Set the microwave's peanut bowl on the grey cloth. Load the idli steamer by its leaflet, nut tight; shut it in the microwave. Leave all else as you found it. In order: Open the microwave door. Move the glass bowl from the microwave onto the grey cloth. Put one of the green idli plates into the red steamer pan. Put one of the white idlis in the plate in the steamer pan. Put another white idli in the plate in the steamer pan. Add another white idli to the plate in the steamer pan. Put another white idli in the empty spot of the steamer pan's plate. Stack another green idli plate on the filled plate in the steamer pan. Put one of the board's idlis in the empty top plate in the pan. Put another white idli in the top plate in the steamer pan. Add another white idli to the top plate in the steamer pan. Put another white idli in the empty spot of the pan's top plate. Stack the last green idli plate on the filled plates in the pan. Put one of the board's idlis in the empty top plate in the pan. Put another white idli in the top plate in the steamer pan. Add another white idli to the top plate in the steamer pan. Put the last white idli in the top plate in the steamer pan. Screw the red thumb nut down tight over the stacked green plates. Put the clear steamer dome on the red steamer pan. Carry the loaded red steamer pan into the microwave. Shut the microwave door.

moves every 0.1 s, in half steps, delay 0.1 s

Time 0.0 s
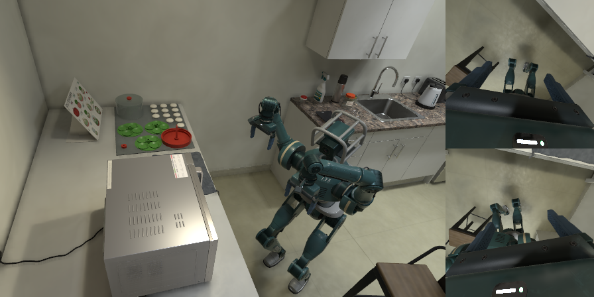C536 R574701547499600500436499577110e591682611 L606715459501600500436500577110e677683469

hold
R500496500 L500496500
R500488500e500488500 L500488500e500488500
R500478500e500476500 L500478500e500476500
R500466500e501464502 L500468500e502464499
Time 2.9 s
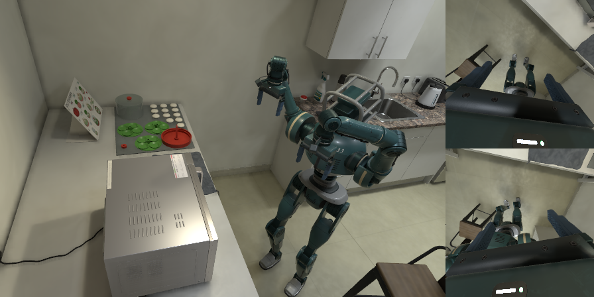C536 R574653547499600500436499577110e591634611 L606667459501600500436500577110e677634468

hold
B503497500
B510492501
B518485502
B526479503
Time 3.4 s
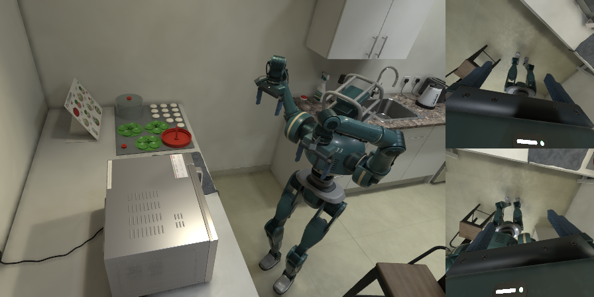C536 R571653547499600500436499577110e589633611 L604667459500600500436500577110e675634469

B532473503
B536469503
B540467504
B542466504
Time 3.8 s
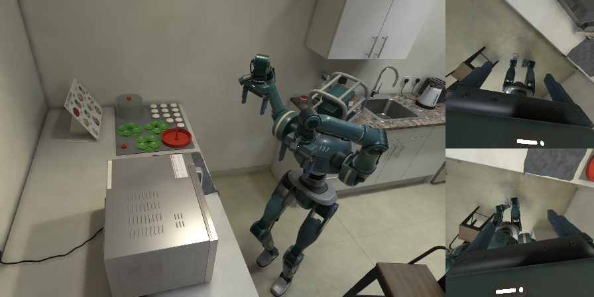C536 R552653546499600500435499576110e572633610 L586667458500600500435500576110e659634469

B542465504
B541465504
B538468504
B534472504
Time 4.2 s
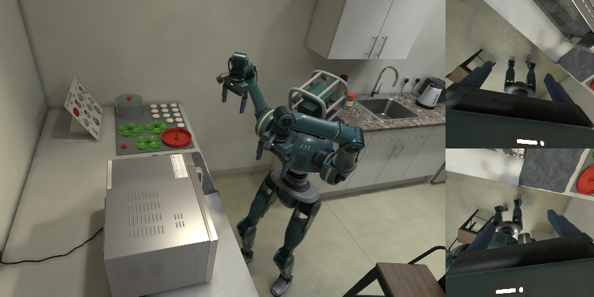C536 R529653544499600500434499575110e548633609 L564667457501600500434500575110e637634468

B529476503
B523481502
B515487501
B507494501
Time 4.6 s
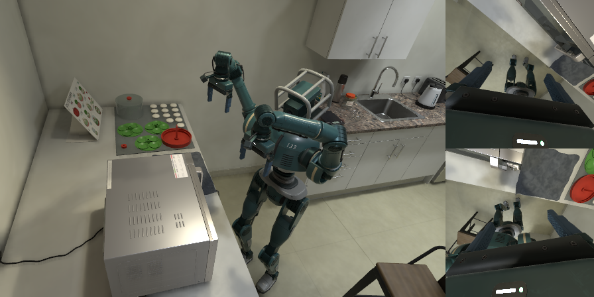C536 R513653543500600500434500575110e529633607 L548667456501600500434501575110e619634468

hold
hold
hold
hold
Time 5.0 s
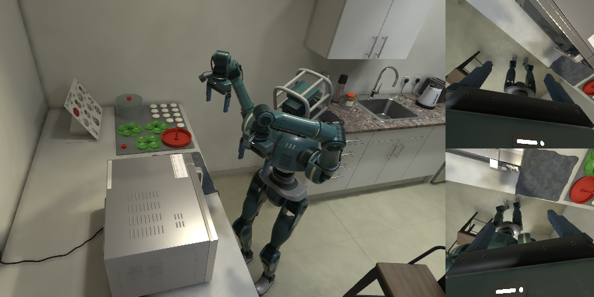C536 R514653543499600500434499575110e529633607 L549667456500600500434500575110e619634468

hold
hold
hold
R461538487502496523500 L502516493475524501460e518500486
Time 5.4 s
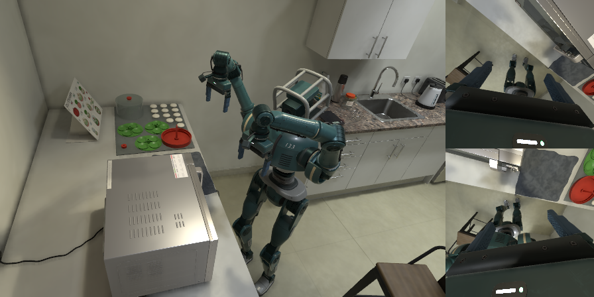C536 R513653543499600500434499575110e529633607 L549667456501600500434500575110e619634468

R419576474507492546500 L501532487450548504460e538500477
R400588475512484558500 L490532485439556509460e544502474
R398582482514476559500e472522505 L473524487438552518465e539506474
R399576490517466560500e459532512 L450520492440544534500e535508475
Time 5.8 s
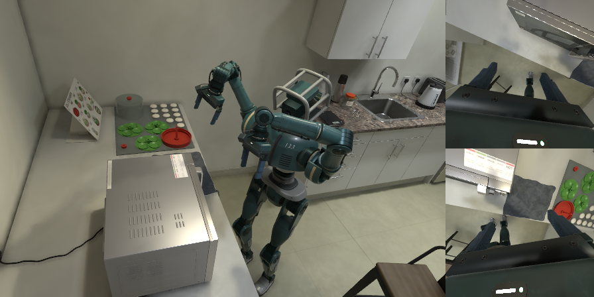C536 R494669538463593506432468566110e525636608 L546673453486592462463530588081e627635463

R402572495521456560500e460536520 L428520502451534549500
R413562497525448559500e457546527 L414522521470524561500
R427556500529442553500e460550535 L412526539492518568500
R444550500530438550500e472548543 L419534551516510563500
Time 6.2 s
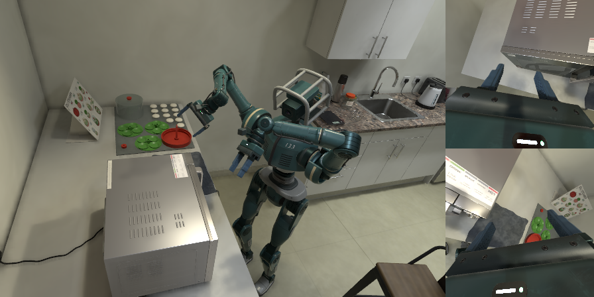C536 R476683538427568500435431532110e516645613 L529678457444565449464536586064e631636460

R460544501531438546500e480548553 L430542557533502556500
R474534499532438543500e485554560 L442546559542494548500
R482524498529438542500e489564565 L448546559550490541500
R489514494527442541500e490572568 L455542554554482535500
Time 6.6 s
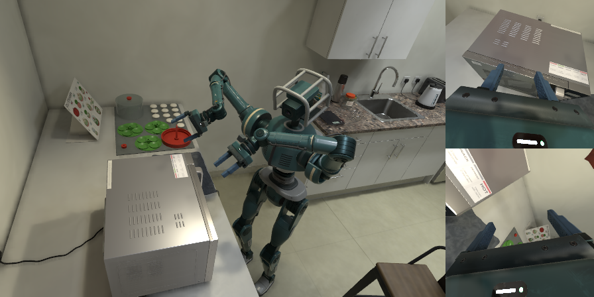C536 R470690538414547480454412492110e513653622 L518686468425554462457502590064e626639458

R495504491525444542500 L459538550555474530500
R498498490523446543500 L462532545554464528500
R501496491522448541500 L464524540554458528500
R502500495526454539500 L466516535551454527500
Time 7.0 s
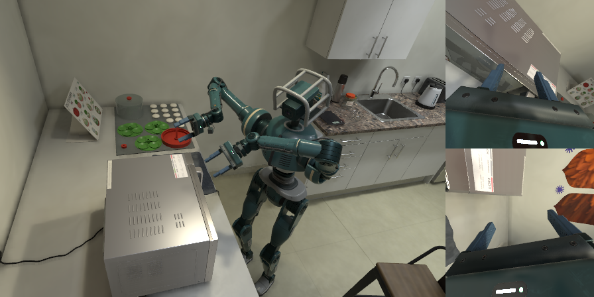C536 R468691536418525449496408461110e512676639 L508694480420550466442454567064e611645458

R504508499528456538500 L471510531551450525500
R503522503532460537500e508680525 L480506525547450522500
R502536510533464534500e522658513 L485502523543452522500
R498550522537470535500e541618518 L488502520542452520500
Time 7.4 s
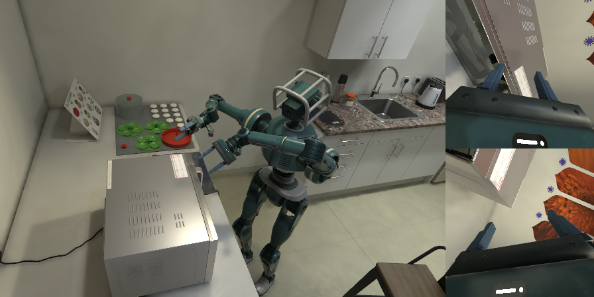C536 R469695537430519431533423445110e515709645 L503695485426551456436427523064e600648464

R499568535541470538500e563602525 L493502520547448520500
R500588545541470540500 L496506523550444519500
R507604546538474541500 L498508527555442515500
R516612541531480541500 L499512526559442513500
